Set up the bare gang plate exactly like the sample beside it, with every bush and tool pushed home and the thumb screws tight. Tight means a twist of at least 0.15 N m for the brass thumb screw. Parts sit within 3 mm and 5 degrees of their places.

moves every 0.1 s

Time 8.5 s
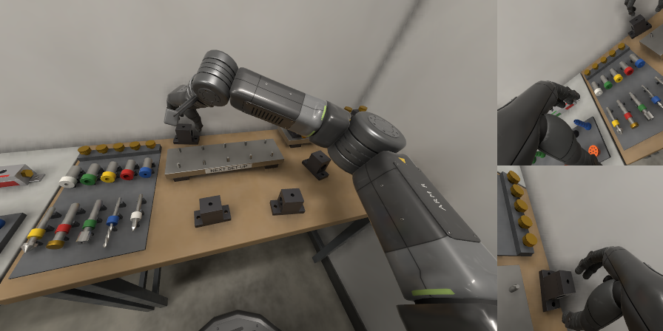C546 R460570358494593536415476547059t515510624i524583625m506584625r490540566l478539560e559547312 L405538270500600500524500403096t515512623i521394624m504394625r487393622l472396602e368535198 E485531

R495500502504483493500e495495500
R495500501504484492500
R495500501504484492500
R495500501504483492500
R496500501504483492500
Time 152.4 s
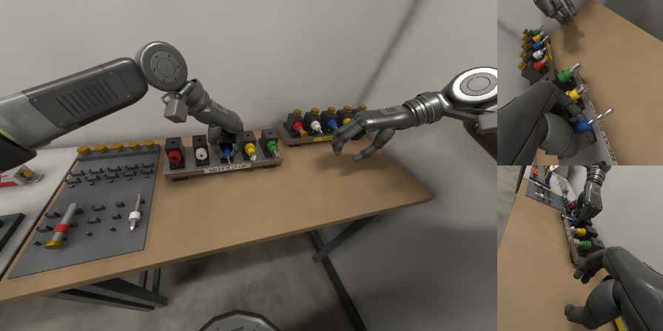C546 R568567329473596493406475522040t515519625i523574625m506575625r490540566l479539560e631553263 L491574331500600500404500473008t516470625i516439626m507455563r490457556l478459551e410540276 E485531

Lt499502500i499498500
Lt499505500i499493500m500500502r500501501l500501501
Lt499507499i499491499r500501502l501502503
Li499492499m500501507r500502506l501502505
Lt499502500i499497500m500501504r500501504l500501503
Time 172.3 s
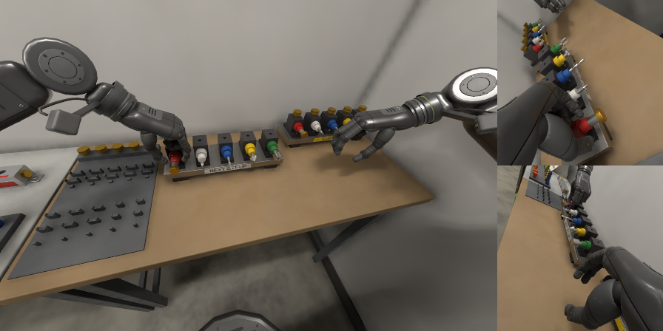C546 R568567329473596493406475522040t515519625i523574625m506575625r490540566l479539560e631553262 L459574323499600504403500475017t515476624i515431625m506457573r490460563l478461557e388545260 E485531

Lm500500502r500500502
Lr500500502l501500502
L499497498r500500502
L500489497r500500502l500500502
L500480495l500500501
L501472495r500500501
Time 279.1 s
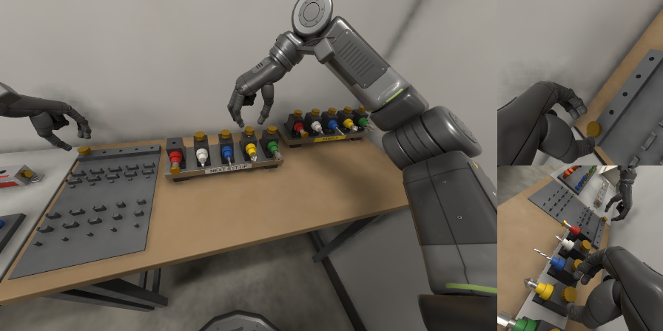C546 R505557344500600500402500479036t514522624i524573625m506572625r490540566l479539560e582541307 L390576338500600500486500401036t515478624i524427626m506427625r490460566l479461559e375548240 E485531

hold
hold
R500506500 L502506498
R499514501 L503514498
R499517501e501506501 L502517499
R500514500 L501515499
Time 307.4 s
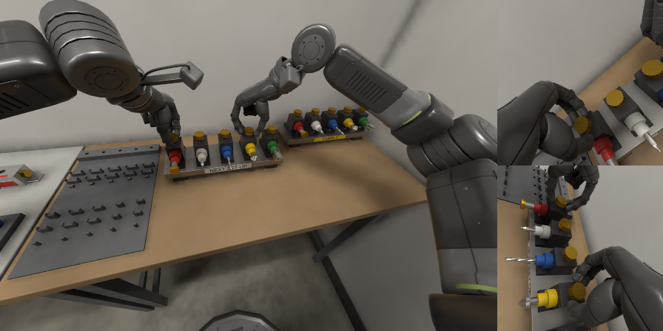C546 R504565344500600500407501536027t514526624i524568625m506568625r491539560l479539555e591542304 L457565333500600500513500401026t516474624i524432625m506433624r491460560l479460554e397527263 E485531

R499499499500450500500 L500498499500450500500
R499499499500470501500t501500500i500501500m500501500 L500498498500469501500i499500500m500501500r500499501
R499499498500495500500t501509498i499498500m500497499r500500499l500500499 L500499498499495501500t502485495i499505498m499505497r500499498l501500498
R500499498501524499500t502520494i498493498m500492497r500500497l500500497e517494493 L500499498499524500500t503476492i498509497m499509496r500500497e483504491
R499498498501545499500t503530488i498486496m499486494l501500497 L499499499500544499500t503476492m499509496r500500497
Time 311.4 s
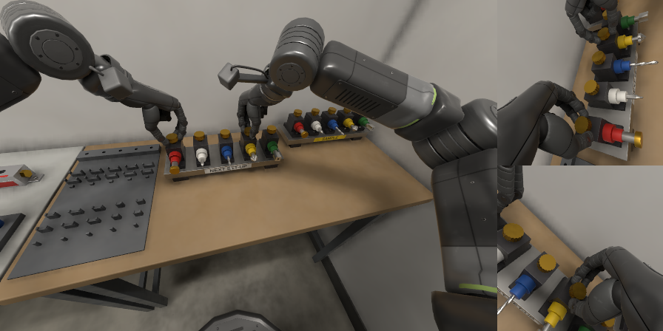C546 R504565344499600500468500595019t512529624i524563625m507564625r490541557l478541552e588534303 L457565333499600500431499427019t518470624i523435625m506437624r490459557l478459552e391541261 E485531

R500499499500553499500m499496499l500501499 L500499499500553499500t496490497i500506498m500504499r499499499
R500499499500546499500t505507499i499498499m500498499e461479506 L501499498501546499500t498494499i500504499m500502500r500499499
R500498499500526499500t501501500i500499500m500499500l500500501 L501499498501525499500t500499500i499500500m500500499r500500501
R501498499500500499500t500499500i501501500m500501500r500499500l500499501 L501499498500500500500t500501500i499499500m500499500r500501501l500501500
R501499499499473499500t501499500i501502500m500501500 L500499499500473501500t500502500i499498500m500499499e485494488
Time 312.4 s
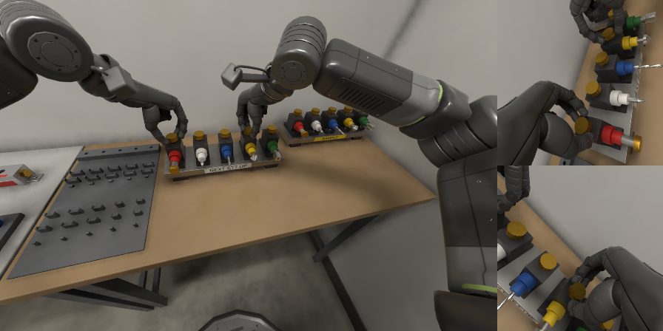C546 R504565344500600500453500588021t514528624i524564625m506564625r490540563l479539557e590534302 L457564332500600501444500417022t516471624i524433625m506434625r490460564l479461557e390539260 E485531

R499499499500511500500t501502500i500499500m500499500 L499500500500511500500t503465484i498518494m499517492r500499498l500499498
R499499499500520500500t503518495i499491498m500491497r500500499l500501499 L500499500500520500500t504462481i498518494m499518492r500500497l501499497
R500499499500524500500t504534486i498483494m499483492r500500497l501500497 L500499500500524500500r500500497
R500499499500525500500t506540481i497481492m499480490e483488504 L501498499500525500500t501464483m500515494r500500497l501499498e507506507
R500499499500526500500t507535484i497484494m499482491r500500497l501501497 L501498499500525500500t498467484m500514494l500500498
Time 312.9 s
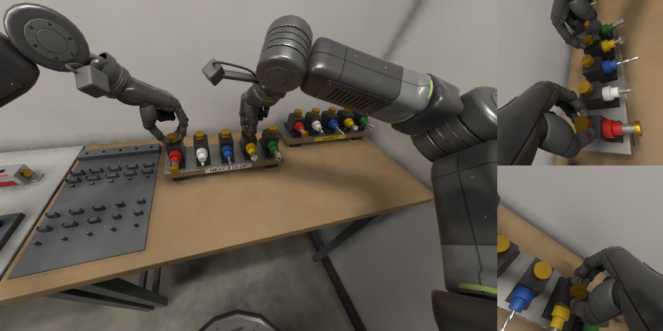C546 R504565344500600500485500599017t510530623i524561624m507564625r490540563l479539557e585531304 L457565333500600500421500439015t522467623i525436625m505437624r490460561l479460555e392542262 E485531

R501498500500522500500t509533486i497487495m499482492r500500497l501501498 L502498499500522500500t495471487i496516494m500512495r500500497l500500498
R501498499500513500500t511530488i498489496m498484493l500500498 L501498499500513499500t493475490i497513496m500510496r500499497l500500498
R502498499t512526490i498491497m498486494r500500497l500500498 Lt491479492i498511496m501508497l500499498
Rt512521493i498493498m498488495l500500498 L501498499t490482493i499510496m501507497
Rt512518495i498495499m499490497r500501497l500501498 Lt488484494i499509497m501506498r500499499l500499499
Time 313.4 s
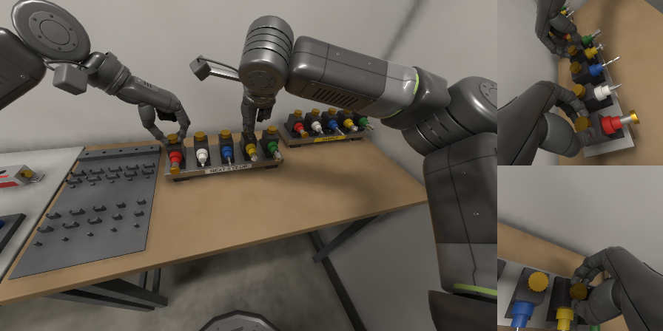C546 R504565344499600500506500600017t510531623i525561625m506564625r490540559l479540553e581529305 L457565333501600500410501456015t522467624i524436625m505437624r490459557l479459552e394544264 E485531

Rt511515496m500491497l500501498 L501499499t488485494i499508498m501505498l500499499
Rt509513496i498495498 Lt488483494m501506498r499499499
R501499500t507512497i498495498m500493497r500501499l500501499 Lt489481493m501508497r499499499
Rm499492497l500501499 Lt489480492i498508497
R501499500t506515496i498493498m499491497r499501499
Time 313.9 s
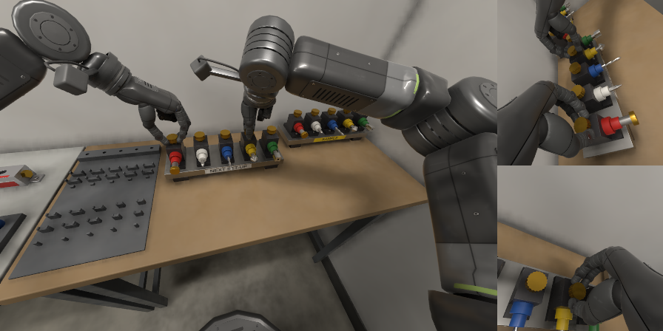C546 R504565345499600500505500600018t514530624i524562625m506563625r490541557l478541551e581529305 L457565333501600500410501456016t520468624i524437625m506436625r490457556l478458551e394544265 E485531

Rt506520493i498491497m499490495r499501499 Lt489481493i499507498m500508497
Rm500490496 Lt489480492i499508498
Rt505518494i499492497m500492496 Lt495482494i499507498
Rt502508498i499496499m500496499 Lt495492498i499503499m500504499
Rt500500501i500499500m500499500 L500499500500499501500t500501500i499500500m501500500
R501499499500510500500t500501500 L500499500500490501500i500499500m500499500
R501499499500523500500t500501500i499500500m499500500 L500499500500477500500t499502500i500498500m500498500
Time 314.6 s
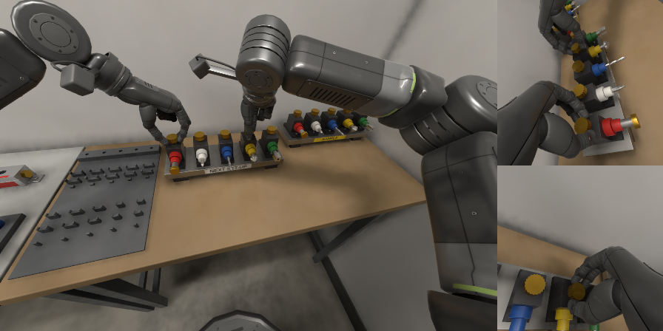C546 R505565345499600500516500599020t513528625i524563625m506563625r490542556l478542551e580529305 L457565333500600500416500446020t521471624i523436625m506435625r490457556l478458551e393544264 E485531

R500499499500520499500t500500499i500501500m500501500 L499499499501468500500t499501500i500497500m500497500e489489488
Rt501499500i500503500m500503500e490495501 L499499499501466500500t494500500m500501500r500502505l500502504
R500499499500486500500t502497500i500505500m500505500 L501499499500476500500m500504500r500502510l501503509
R500499499500463500500t502497500i500504500m500504500 L502498499500490500500i500499500
R502500499499451500500t501498500i500502500m500503500r500499502l500499501 L501499499500504500500m500502500
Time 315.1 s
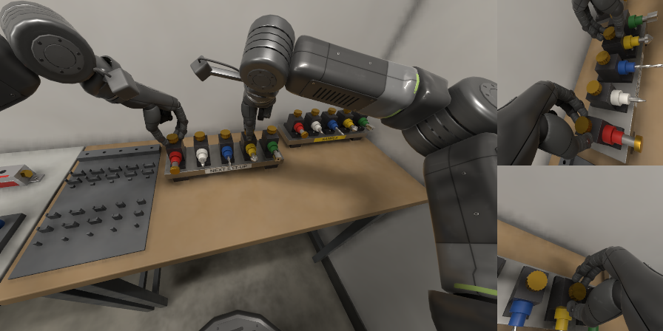C546 R505565345501600500494500600028t514524624i524568625m505567625r490542556l478542551e581529305 L457565333500600500443500418022t515472625i523433625m506436625r490460565l479461559e390538260 E485531

R501499499500447501500t501502500i500499500m501499500r500498507l500498506e535517491 L501499499500515500500t501489497i500504499m500504498r500500501l500500501
R500498499501462501500t501506500i500495500m501495500r500498510l501497509 L500499499500520500500t502478493i499509498m500508496r500500497l501500498
R500497499501484501500 L500499499500521500500t503474490i499511497m499510495
R500498499500503501500t500505500i500495500m500496500r500500504 L501498499500521500500t501477492l501499497
R501499499500516500500t501506498i500499499m500498499r500501500l500501500 L501498498500521500500t500473489i499512496m500511495r500500497l501500497
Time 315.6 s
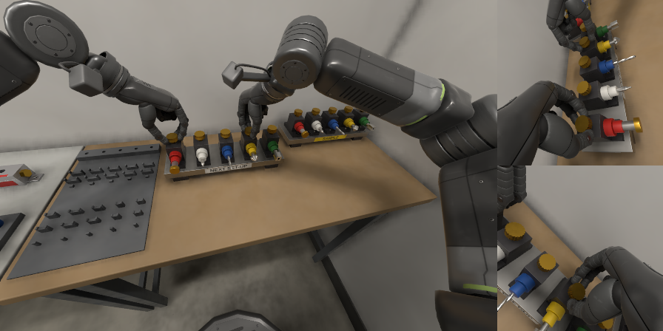C547 R505565344500600500459500591021t515528625i524563626m506563626r490540566l479539560e591533302 L457565333500600500418500443017t519469624i523434625m505438624r490460563l479461557e392542262 E485531

R500499499500523500500t502518494i499494497m500493496r500500497l500501498 L502498498500522500500t499470487i498515495m500513494
R500499499500525500500t504528489i498488495m499489494l501500497 L502498498500522499500t499466484i498517494m500514493r500500497l500500498e511502510
R500498499501525500500t505528489m499488494r500500497l501500497 L502498498500522499500t499463481i497520493m500516492r500499497l500500498
R500498499501525500500t507532486i498486495m499487494r500500497 L502498498500522500500t500465482i497519493r500500498
R500498500500518500500t509531487i497486495r500500497l501500497 L502498498500515500500t497484494i498509497m501506497r500500499l501500500
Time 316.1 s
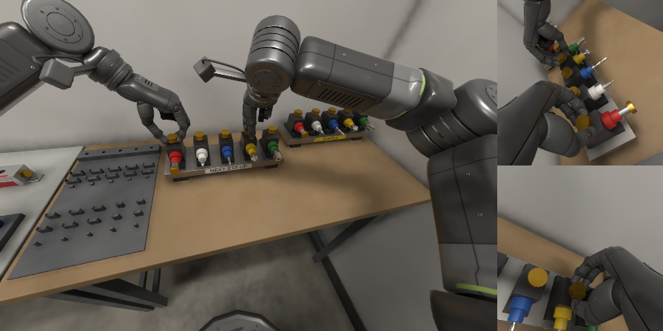C546 R505565344500600500502500600016t509531623i525562624m506562624r490540562l479539556e583529304 L457565333501600500403501478014t524466623i523434625m504441623r490459559l479461554e397544267 E485531

R500498500500508500500t511530488r500500497l500500498 Lt497501500i500501500m500499500r500500502l500500501
Rt513528489i497488496m500488495r500500497l500500498 Lt496502500i501499500m500497500r500500502
Rt513526490i498490497m500490496r500501497l500501498 L502498497500500501500t497502500i501498500m500497500l500500501
Rt513523492i498491497m500491497l500501498 L501498498500499501500t498502500i500497500m500498500
Rt513521493i498491497m500492497r500501498 Lt499503500i500496500m500496500
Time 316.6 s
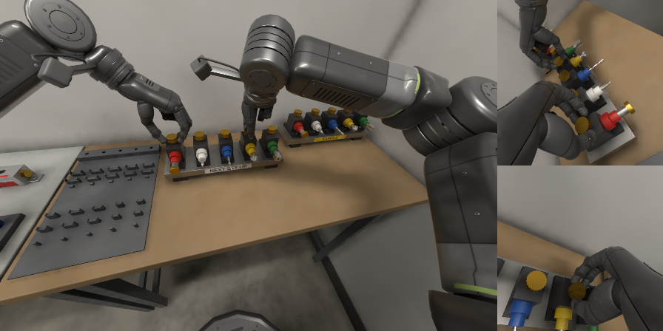C546 R505565344500600500505500600016t510531623i524562625m506562624r490541558l479540553e581529305 L457565333500600500402500479022t522471624i524432625m504436624r490460561l479461555e398544268 E485531

Rt513519494i498492497m500493497r500501498l500501498 Lt496506500m501493501r500500502l500500502
Rt513518494 Lt494506500m502493501
Rt511516495i498493498m499494498 Lm502496501r500500504
Rt505507498i499497499m500498499l500500501 Lt497502501r500500502l501500502
R499498499500499500500t499500500i500500501m500501500r500500501 Lr500500502
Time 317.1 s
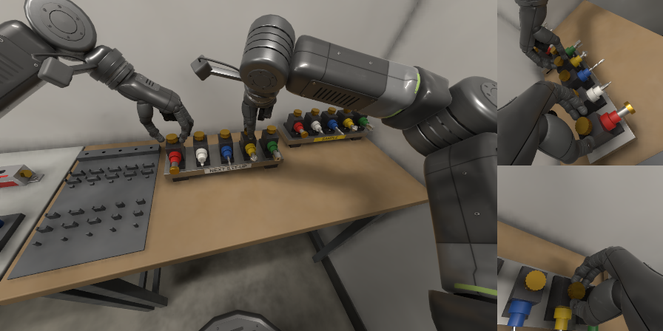C546 R505565344500600500505500600018t511529623i524563625m506562624r490541556l478541551e581529305 L457565333500600500402500479033t516477624i524429625m506429625r490460564l479461558e398544268 E485531

R499498499500485500500t499499500i500501500 Lr500500502
R499499499500465500500t500499500i500502500m500502500e525511494 Ll500500502
R500499499500453500500t501499500i500502499m500502500 Ll500500501
R501498499500450500500t500497500i500504500m500504500
R501498499500464501500i500502500
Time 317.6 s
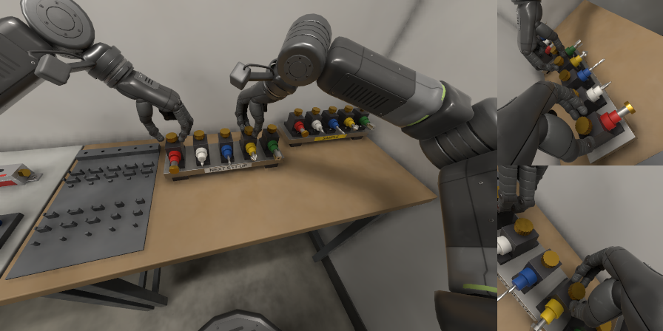C547 R505564344501600500440501580025t511526624i524566625m506566624r490541557l478541552e591534302 L457564332500600500402500479033t516477625i524429625m506429625r490460566l479461559e398544268 E485531

R500499499500484501500t500497500m500502500l500499500
Rt502498500i500501500r500498503l500500502
Rt505501501i499501501m500501501r500498507l501498506
Rt504505501i499497501m500497501r500499508l501499507
Rt503510501i500495501
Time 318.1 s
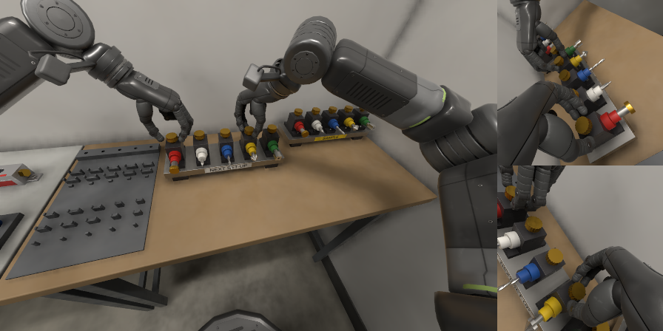C547 R505564344500600500434500576025t514527625i524566626m506567625r490539565l479539558e593536301 L457564332500600500402500479033t516477625i524429625m506429625r490460566l479461559e398544268 E485531

Rt501506500i500494500m500495500
Rt500500499i500494500m500495500
Rt500504499i499496499m500499500
R500499499t502522493i498489496m499492496r500501498l500500499
Rt504537485i497483493m499486493r500500497l500500497
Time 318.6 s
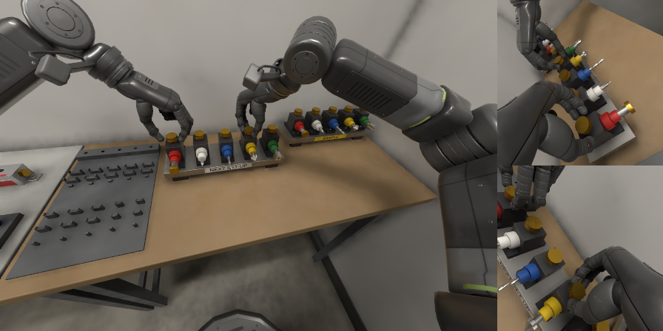C547 R505564344500600500435500576020t514528625i524563626m506563625r490540566l479539559e593536301 L457564332500600500402500479033t516477625i524429625m506429625r490460566l479461559e398544268 E485531

Rt506542481i497480492m499483492l501500497
R500498499501507500500t506539482m500485493r500500497
R499498499500516500500t505531488i497483494m500489495r500500497l501501498e494492501
R499498499500521500500t504526490i497486495m500492496l500500498
R499499499500522500500t506524491r500500497l500500498
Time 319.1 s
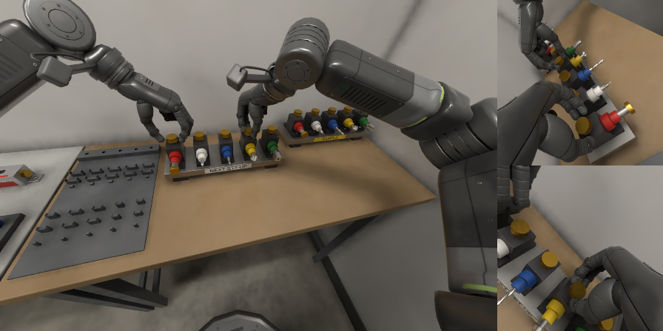C546 R505565344500600500454500589017t511531624i524562626m506563625r490540561l479540555e591534302 L457564333500600500402500479033t516477625i524429625m506429625r490460566l479461559e398544268 E485531

R500499500500522500500t507525491i497487496l500500498
R500498500500523500500t509526490m499489495r500501497l500501498
R501498500501523500500t511527490i497487496l500501498e485488503
R501498500501523499500
R501498500500523499500t514526491i497489496r499501498l500501498
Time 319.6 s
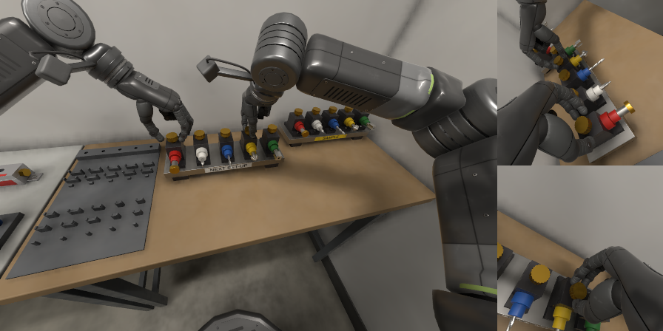C547 R504564344500600500494500600016t507532624i524561625m506564625r491541558l479541552e585529303 L457564332500600500402500479033t516477625i524429625m506429625r490460566l479461559e398544268 E485531

R502498500500523500500t515525491
R502498500500524500500
R502498500500523499500t515522493i498491496m500490496r500501500
R501498500500516499500t507510498i499495498m500497499
R499499499500506500500t498500500i500499500m500504502r500500501
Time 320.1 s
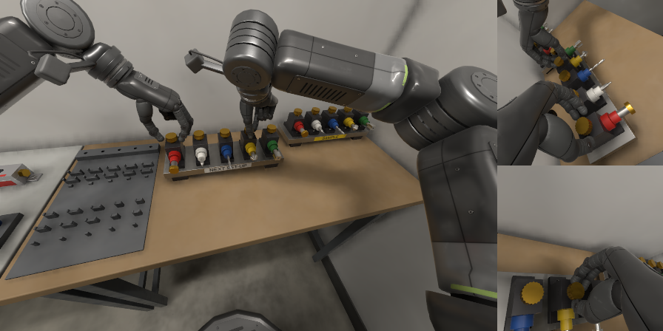C547 R505564344500600501529499596015t508531624i525562625m506561623r490542556l478541551e576526305 L457564332500600500402500479033t516477625i524429625m506429625r490460566l479461559e398544268 E485531

R498499499499488500500t499499500i499500500m500505501r500499500
R499499499499469500500t500498500i500501500m500505501e523506495
R500499499500459500500t501498500i500501500m500504500
R501499498500455500500t501497499i500503499m500504500
R501500499500454500500t504495500i500506500m500505501r500499502l501498502
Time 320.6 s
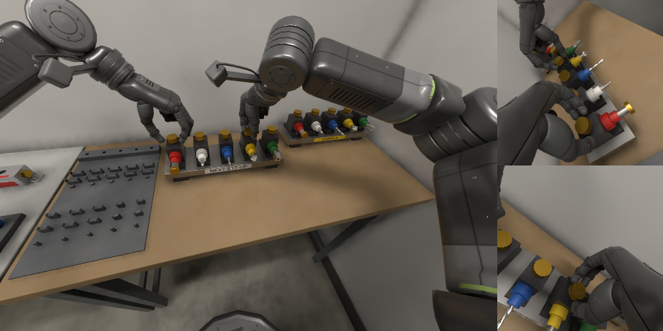C546 R505565344501600500467501594024t507527624i524565625m506568625r490541556l478541551e587531303 L457565333500600500402500479033t516477625i524429625m506429625r490460566l479461559e398544268 E485531

R500499500500455501500t506496500m500503500r500499506l500498505
R500498499500468501500i500503500m500500501l500499504e514511496
R500498499501486501500t504500500m500499500l500499503
Rr500500502l500500502
Rt502501500i499499500m500499500r500500504l501499504
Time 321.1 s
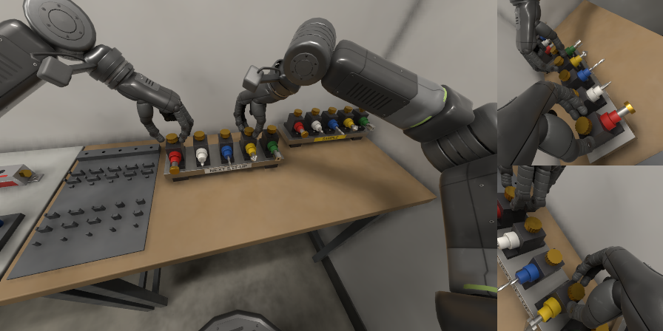C546 R505564344500600501434499576030t514524624i524569625m506569625r490540563l478539556e593536301 L457564332500600500402500479033t516477625i524429625m506429625r490460566l479461559e398544268 E485531

Rt501507500i499494500m500495500
Rt501510500i500490500
Rt500506500i500495500m500495500
Rt500498500i500498500m500495500
R500500499t500503499i499497499m500499499
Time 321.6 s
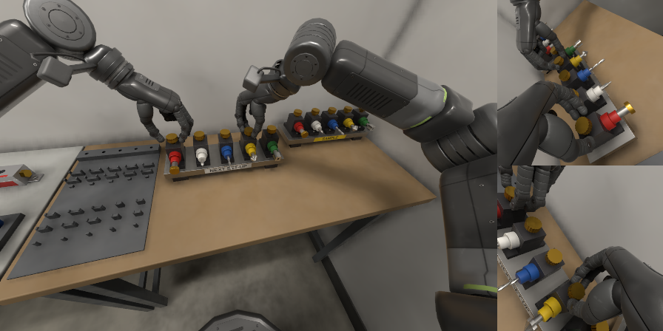C546 R505565344500600500435499576021t515527625i524564626m506563626r490540566l479539559e593536301 L457564332500600500402500479033t516477625i524429625m506429625r490460566l479461559e398544268 E485531

Rt502521493i498488496m500492496r500501498l500501499
Rt504537484i497481493m499485492r500500497l500500498
Rt505539482i497480492m499484492l501500497
R500498499500507500500t505537483r500500497l501501497
R500498499500516500500t504531488i497483494m500488495r500500497l501501497
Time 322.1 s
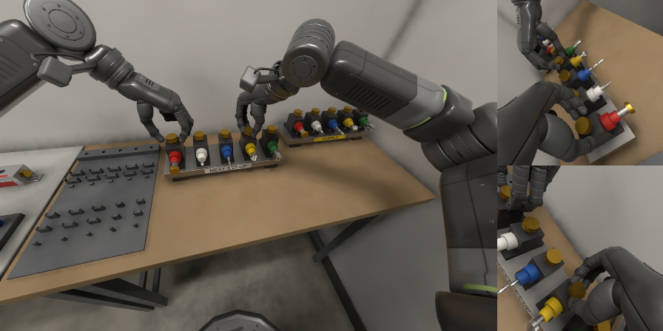C546 R505565344500600500440500580016t514531624i525562625m505562624r490540562l479539556e593536301 L457564332500600500402500479033t516477625i524429625m506429625r490460566l479461559e398544268 E485531

R500499499500521500500t504529488i497484494r500500497
R500499499500522500500t506528489i496485495m501489495r500500497l500500498
R500499500500523500500l500500498
R500499500500523499500t510529488i496485494m500487494r500501497l500500498
R500499499500522499500t511530487i496483493l500501498e483489504
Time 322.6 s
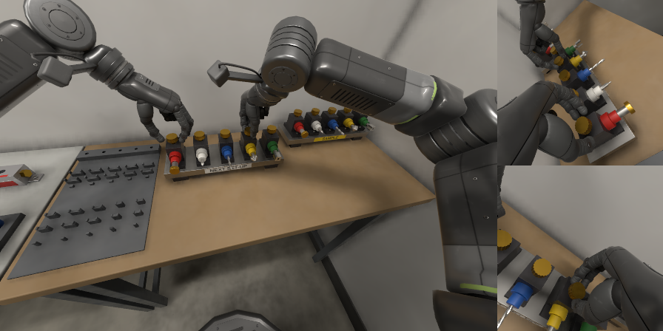C546 R505565344500600500478500598015t509531623i525561625m507562624r490541558l479540553e588532303 L457564333500600500402500479033t516477625i524429625m506429625r490460566l479461559e398544268 E485531

R500498499500522500500t512529489i497484494m499488495
R500498499500523500500t514528489r499501499
R500498499500523500500t516527490i497485495r499501499l500501499
R500498499500523500500t518526490i496487495
R500498499500523500500t516523492i497488496m499490496r500501499e480491503
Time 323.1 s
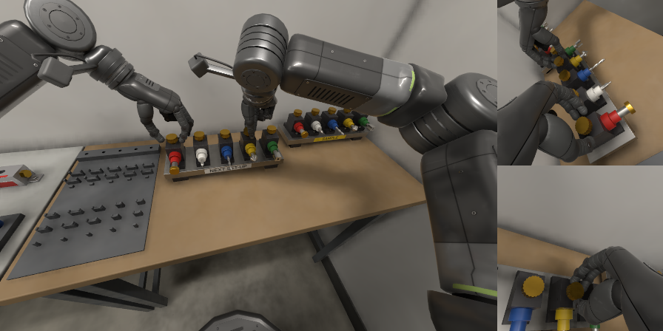C546 R505565344499600500520500598012t508533623i525562626m506557623r490542557l478541551e579528305 L457565332500600500402500479033t516477625i524429625m506429625r490460566l479461559e398544268 E485531

R498498499500516499500t507510498i498494498m500499500
Rt497499499i501499499m501506502r500500501l500499501
R498499499500500500500i500500499m501508502r500499501
R498498499t499498500m501507502
Rt501498500i500501500m500505501
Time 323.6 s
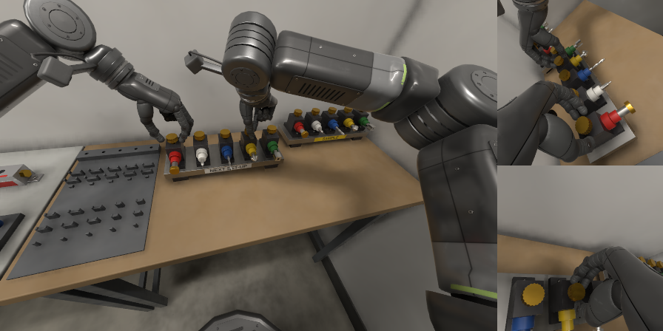C547 R505565344500600500529500596018t504530623i526562625m507564625r490541557l478541552e575526305 L457565332500600500402500479033t516477625i524429625m506429625r490460566l479461559e398544268 E485531

R499498498500499500500t501496500i500503500m500505500
Rt506491501i499509500m499509500r500500503l500500502
Rt507493501i499507500m500507500r500500504l501499503
Rt508496502m500503501r500499503
Ri499501500r500500502l501498503
